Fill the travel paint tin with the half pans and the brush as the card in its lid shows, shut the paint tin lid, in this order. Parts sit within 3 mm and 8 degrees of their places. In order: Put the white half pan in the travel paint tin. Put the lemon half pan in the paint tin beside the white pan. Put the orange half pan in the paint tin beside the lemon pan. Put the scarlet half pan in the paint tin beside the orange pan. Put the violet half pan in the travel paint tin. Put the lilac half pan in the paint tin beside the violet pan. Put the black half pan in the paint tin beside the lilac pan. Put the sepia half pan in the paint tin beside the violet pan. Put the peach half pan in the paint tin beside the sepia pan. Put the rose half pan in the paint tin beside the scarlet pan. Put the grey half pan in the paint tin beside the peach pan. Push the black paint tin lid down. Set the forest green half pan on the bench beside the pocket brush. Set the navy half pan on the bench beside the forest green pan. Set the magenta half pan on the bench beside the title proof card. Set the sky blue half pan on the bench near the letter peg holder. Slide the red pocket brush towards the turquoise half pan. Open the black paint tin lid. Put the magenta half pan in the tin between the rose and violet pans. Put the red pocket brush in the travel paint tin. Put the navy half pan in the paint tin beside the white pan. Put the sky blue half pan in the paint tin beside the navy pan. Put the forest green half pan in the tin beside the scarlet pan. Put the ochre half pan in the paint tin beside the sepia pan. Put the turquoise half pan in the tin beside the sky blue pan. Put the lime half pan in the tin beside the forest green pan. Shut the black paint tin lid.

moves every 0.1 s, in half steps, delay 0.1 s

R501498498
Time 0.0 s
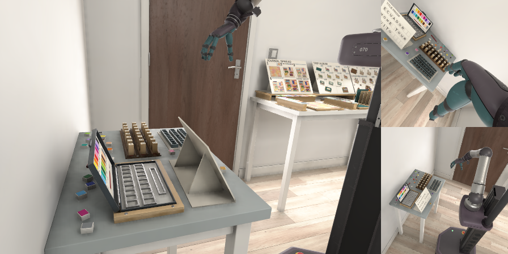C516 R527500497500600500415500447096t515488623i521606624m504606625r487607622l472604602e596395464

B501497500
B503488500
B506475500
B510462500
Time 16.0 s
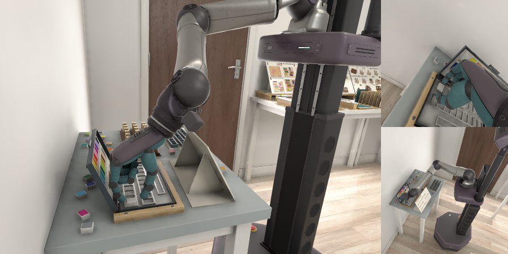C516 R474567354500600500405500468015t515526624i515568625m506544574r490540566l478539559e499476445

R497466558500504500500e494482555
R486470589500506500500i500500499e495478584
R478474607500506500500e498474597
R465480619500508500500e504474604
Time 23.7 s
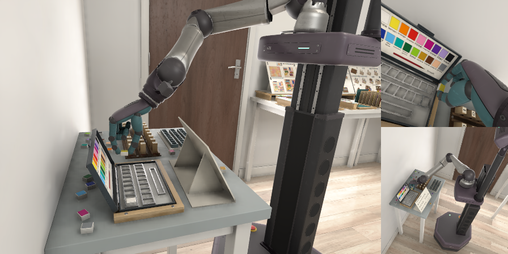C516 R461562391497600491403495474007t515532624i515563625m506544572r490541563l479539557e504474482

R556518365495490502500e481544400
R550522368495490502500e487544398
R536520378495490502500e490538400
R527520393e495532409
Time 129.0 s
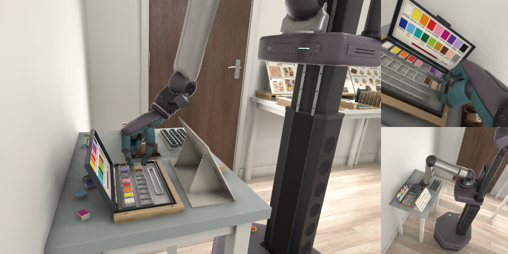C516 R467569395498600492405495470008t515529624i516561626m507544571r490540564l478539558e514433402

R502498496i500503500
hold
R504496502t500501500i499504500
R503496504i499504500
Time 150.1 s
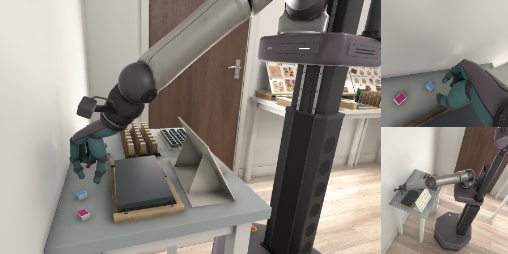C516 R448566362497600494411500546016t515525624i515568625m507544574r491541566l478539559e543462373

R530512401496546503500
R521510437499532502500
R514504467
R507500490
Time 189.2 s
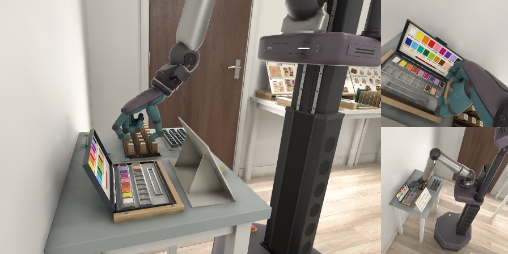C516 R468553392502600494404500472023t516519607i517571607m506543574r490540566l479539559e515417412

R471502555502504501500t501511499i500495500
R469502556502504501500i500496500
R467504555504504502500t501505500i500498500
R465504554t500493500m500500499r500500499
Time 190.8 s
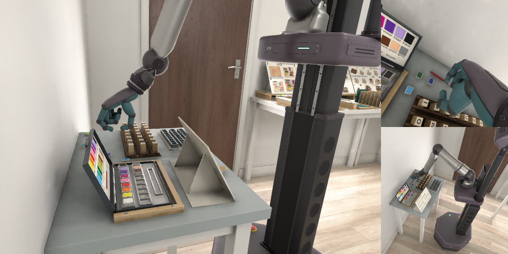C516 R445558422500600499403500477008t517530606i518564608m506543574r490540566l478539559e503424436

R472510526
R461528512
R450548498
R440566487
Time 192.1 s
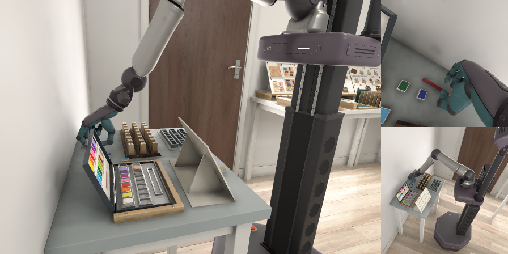C516 R431571422500600500402500478008t517531606i518564608m506543574r490540566l478539560e498442438

R503530499
R503530499
R502520501
R502514501
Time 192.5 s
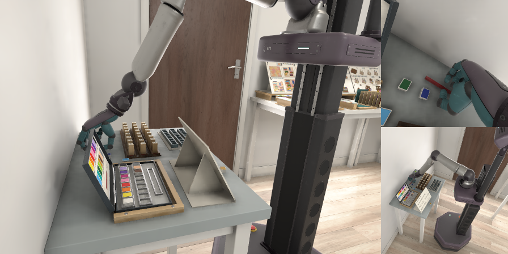C516 R431576421500600500402500479008t517531606i518564608m506543574r490540566l478539560e497446437

hold
hold
R502500501
Rt500504500i500495500
hold
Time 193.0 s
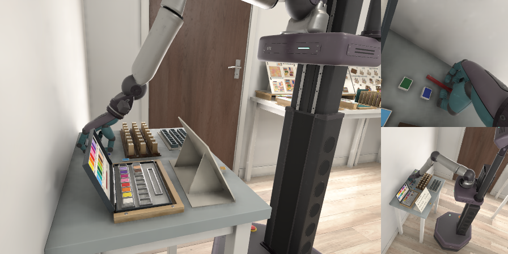C516 R431577421500600500402500479008t517531606i518564608m506543574r490540566l478539560e497447437

hold
Rt500502500i500495500
Rt500502500
Rt500497500i500495500
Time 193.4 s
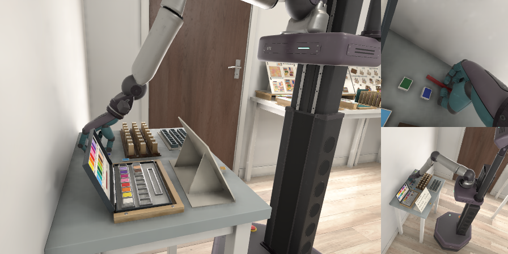C516 R431577421500600500402500479002t517535606i518559608m506543574r490540566l478539560e497447437

Ri500495500
Rt500500499i500499499
Rt501505498i501498498m500500497r500500497l501500498
hold
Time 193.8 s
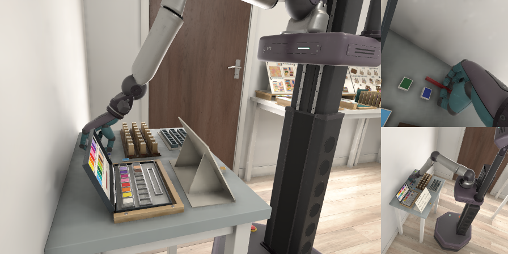C516 R431577422500600500402500479001t517532606i519554608m506543574r490540566l478539560e497447437

Rm500500497r500500497l501500497
Ri500497499m500500497r500500497l501500497
Rm500500497r500500497
Rm500500497r500500497l500500498
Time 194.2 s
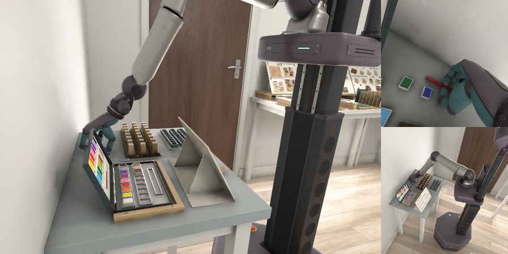C516 R431577422500600500402500479000t518535606i519555607m506544571r490540563l479539557e497447437

Rm500500497r500500497l500500498
hold
Rm500500497r500501498l500501498
R502494501
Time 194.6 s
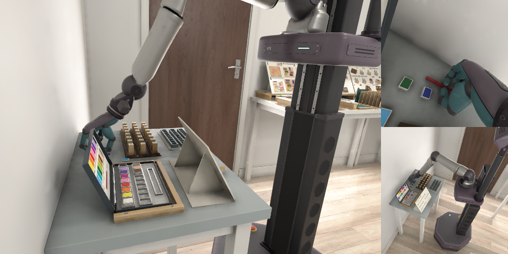C516 R431577422500600500402500479000t518535606i519555607m506544567r490540559l479539554e497447437

R502488501
R502480501m500501499r499501499l500501499
R502474501
R512468493
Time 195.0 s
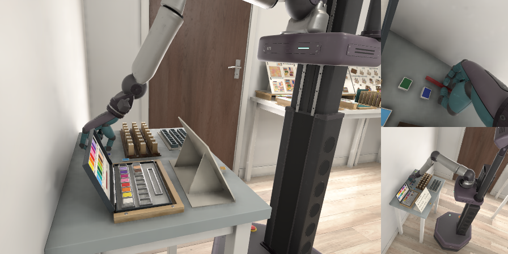C516 R431575422500600500402500479000t518535605i519555607m507544564r490541558l478541552e497445437

R535460479499498497500
R559454460
R584452445498496495500
R602456436499496493500
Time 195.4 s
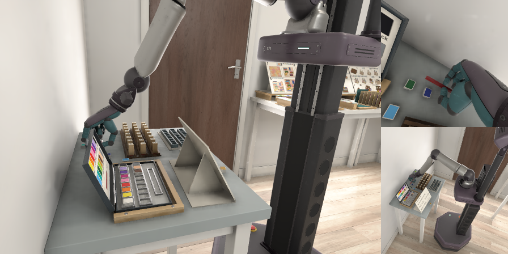C516 R434570419501600500402501478000t518535605i519555607m507545564r490542558l478541552e499439435

R613464430499494493500
R619478426499494493500
R620490420498494490500
R614500415498494490500
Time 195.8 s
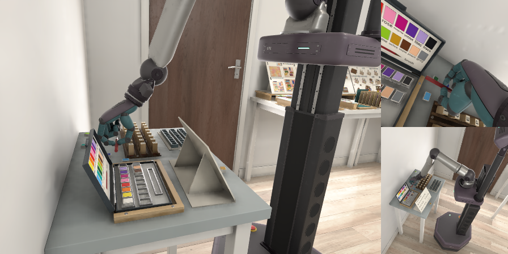C516 R453564407505600499403504475000t518535605i519555607m507545564r490542558l478541552e506428420

R607510407498494490500
R598516403499494493500
R589524401499494493500
R577524404499494493500
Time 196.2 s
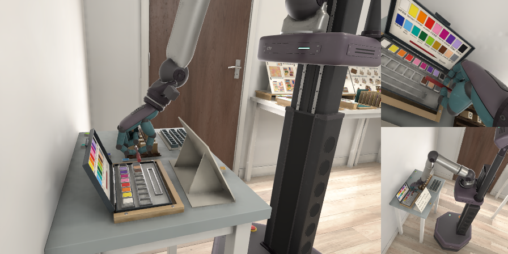C516 R470566392509600498404508472000t518535605i519555607m507545564r490542558l478541552e513427406

R566524412499494493500
R548518432
R531512459500496496500
hold
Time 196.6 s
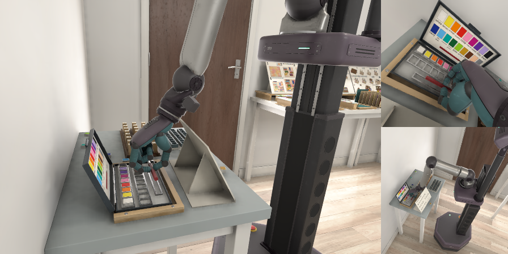C516 R480570378513599498406512469000t518535605i519555607m507545564r490542558l478541552e519430396

hold
hold
hold
R499506502498502504500
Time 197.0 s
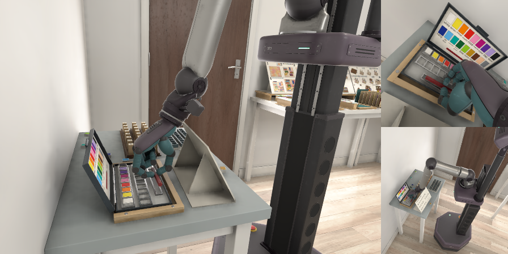C516 R481570377514599498406513469000t518535605i519555607m507545564r490542558l478541552e519430396

R497512501495504506500t500503500i501496498r500501500
R497516501
R497514501t500502500i501497499
R499508502499500502500t500501499i500499499r500499500
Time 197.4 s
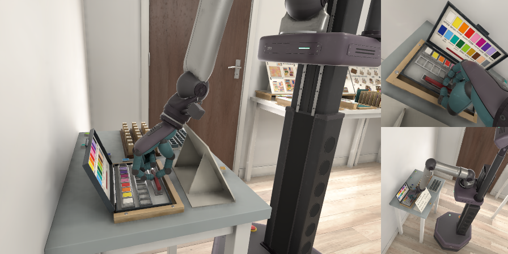C516 R481572377511599496405510470000t518535606i519554607m507545564r490542558l478541552e519433396

Rt500499499i499501500r500499500
Rt500496501i499504500
Rt500495501i499505500
Rt500497500i499506500m500500501r500500501l500500501
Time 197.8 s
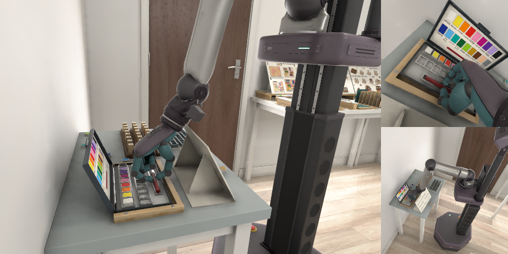C516 R480573377511599496405509470002t518533606i519557607m507545564r490541558l478541552e519433395

Rm500499505r500499504l501498503
Ri500503500m500500506l501498505
Rm500500506
Rm500500502r500500502l500500503
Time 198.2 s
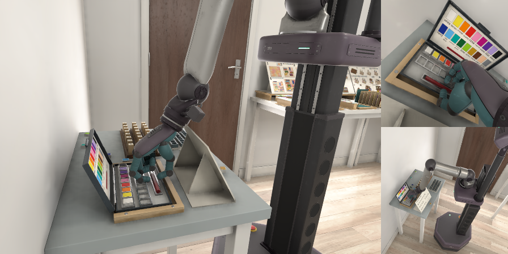C516 R481573377511599496405509470007t518531606i518561607m507544570r490540562l479539556e519433395

Ri499502501m500499503r500500502
Rr500500502
Rr500500502l500500501
hold
hold
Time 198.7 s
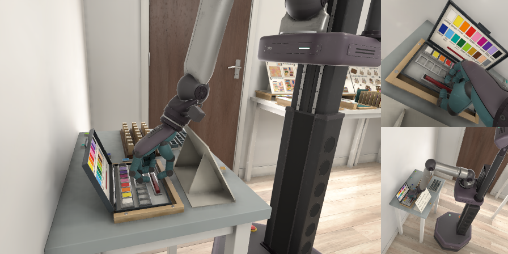C516 R481573377511599496405509470007t518531606i518562608m507543573r490540564l478539558e519433395

hold
R501492503t500499501i500502501m500500501r500500501l501500501
R501480503t500494500i499508500
R505448503t499493501i498510500
R509424504i499506499r500500501
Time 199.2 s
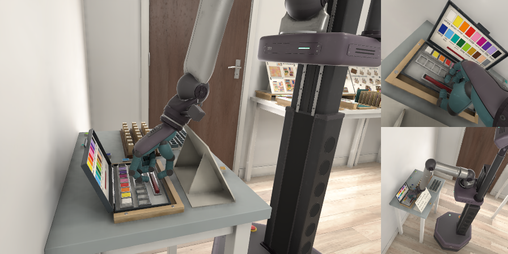C516 R480571377511599496405509470012t518528606i517567608m507543573r490540565l479539559e520431396

R511430505i500501500
Rt500499500i500498500
hold
hold
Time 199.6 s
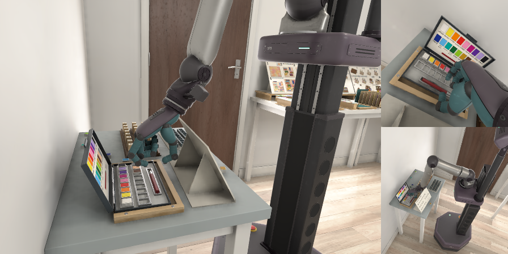C516 R482562377511599496405509470018t517524607i517570608m507543574r490540566l479539559e522423397

Rm500500501
hold
R501496503
R501488503
R501478503
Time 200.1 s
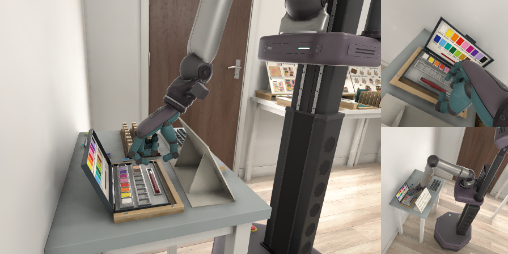C516 R482561377511599496405509470017t517524607i517570608m507543574r490540566l479539559e522422397

R499468502
R501462503
R499468502
hold
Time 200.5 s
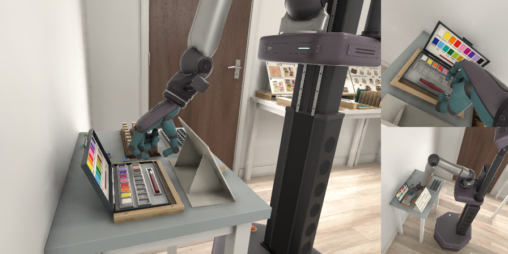C516 R482558377511599496405509470017t517524607i517570608m507543574r490540566l479539559e524419398

hold
hold
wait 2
Rt500498504i499503506
Rt501489513i498514514
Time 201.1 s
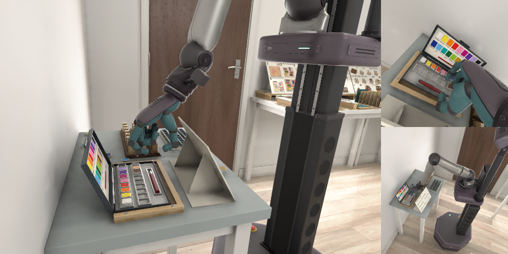C516 R482555377511599496405509470017t517524607i517570608m507543574r490540566l479539559e524417398

Rt501476517i498528516
Rt499470512i500531509
Rt500474504i501520502
Rt498486500i501508499
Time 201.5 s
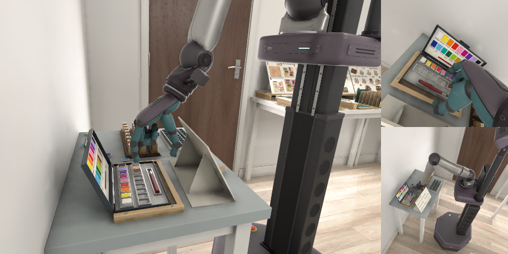C516 R482555377511599496405509470060t517498624i515602625m507543574r490540566l479539559e524417398

Rt498494499
hold
Rt499507501i500495501
R497498512t500513501i500489501
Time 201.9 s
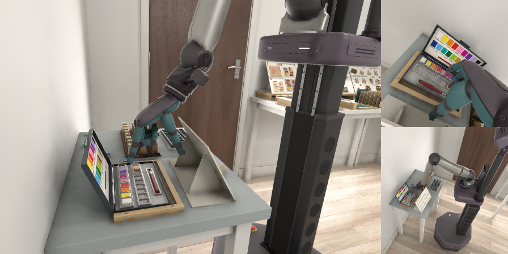C516 R482555377511599496405509470069t515489624i515604624m507543574r490540566l479539559e524417398

R489498523t500512501i500487501
R482496533501500503500t500512500i500487500
R478496541t500512500i500487500
R474496545500500504500t500512500i500487500
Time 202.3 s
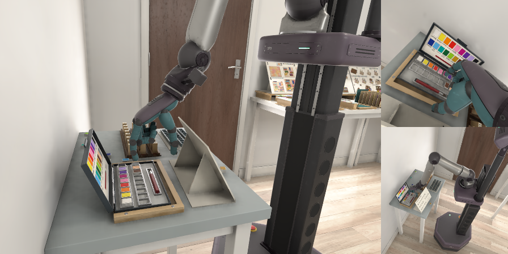C516 R480555380510599497405509470048t515503624i515589625m507543574r490540566l479539559e523417400

R469496552500500504500t500513500i500487500
R463496558t500511500i500488500
R460496561501500503500t500509500i500489500
R456496563502500505500t500508500i500496500
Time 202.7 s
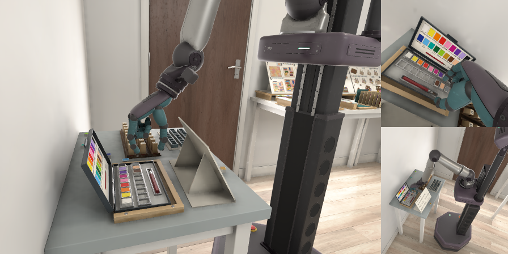C516 R474555389508600497405507470023t515519625i515572625m507543574r490540566l479539559e517417409

R452496563t500502500i500497500
R447498564502500505500t500503500
R444500562502500505500i500497499m500500499
R440504560502498505500t500507499i500493499m500500497r500500497l500500498
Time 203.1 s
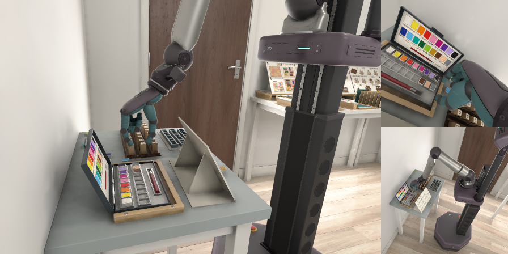C516 R466554399506600498405505470018t515523625i516569625m507543574r490540566l479539559e512417417

R438504557t500502500i500499500m500501500r500499500l500500501
R436506551500498504500t500506499i500496500m500500499r500500499l500500499
R434506546500500504500t500498500i500503501m500500502r500500502l500500501
R435508542502500505500
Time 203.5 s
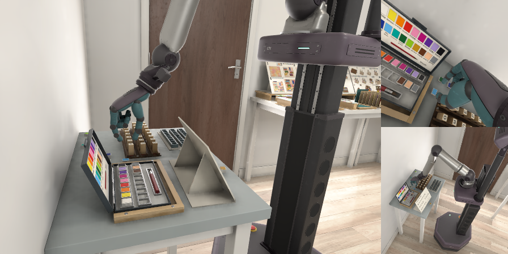C516 R455556407503600499405503469011t515528624i516565625m507543573r490540565l479539559e507420426

R436508536r500500501
R443508531
R450508525501498503500
R456506523i499500500
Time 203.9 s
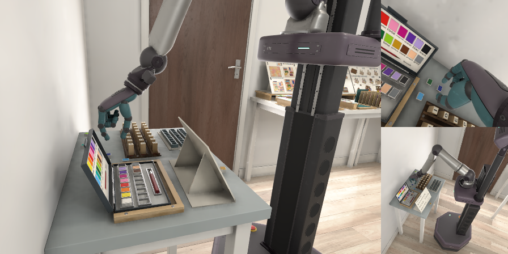C516 R446557412502600500405502469015t515525624i516568626m507543574r490540566l479539559e503424433

R462508519500498504500
R473522514
R487538509
R498554504
